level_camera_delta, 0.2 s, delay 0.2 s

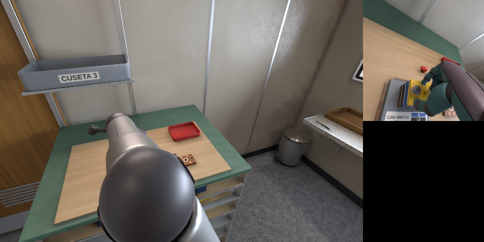R -192 494 528, 0 100 0, 1 0 100, 21, tips 15 22 124, 15 72 126, 6 43 74, -10 40 66, -21 39 59. Base. Camera 625, 0 55 84, 100 0 0

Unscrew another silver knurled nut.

R488501496500526500501t500499500i500500500m500501499r500500500l500500500 B500500500
